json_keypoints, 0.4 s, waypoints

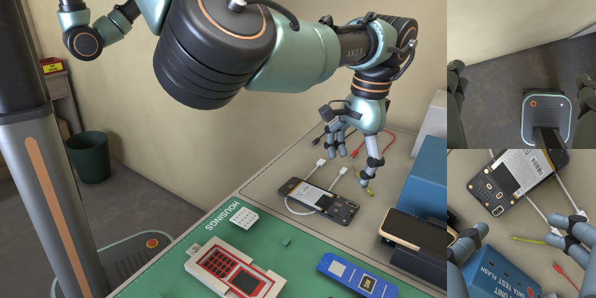R 395 -469 76, 1 2 -100, 31 95 2, 67, tips 0 -49 145, 12 37 139, -12 34 136. L 440 241 161, 37 0 -93, 0 -100 0, 126, tips 0 75 145, 12 -74 147, -12 -74 147. Base. Camera -75 -741 398, 47 72 -51, 84 -55 0
{"right": {"points": [394.2, -471.6, 195.7, 381.5, -510.3, 74.7, 408.7, -427.4, 76.8], "thumb": [0.0, -48.8, 145.5], "index": [11.5, 36.9, 139.3], "middle": [-11.5, 34.1, 135.7]}, "left": {"points": [395.3, 241.0, 272.2, 439.9, 168.4, 160.5, 439.8, 314.5, 161.1], "thumb": [0.0, 75.1, 145.4], "index": [11.5, -74.1, 146.5], "middle": [-11.5, -74.1, 146.5]}, "base": [0.0, 0.0, 0.000]}

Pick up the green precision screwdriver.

{"right": {"points": [418.8, -464.4, 189.4, 424.8, -490.3, 68.9, 412.5, -433.8, 70.0], "thumb": [0.0, -30.5, 129.4], "index": [11.5, 19.1, 130.5], "middle": [-11.5, 23.3, 130.0]}, "left": {"points": [395.5, 241.0, 272.0, 440.1, 168.3, 160.3, 440.0, 314.4, 160.8]}, "base": [0.0, 0.1, 0.000]}
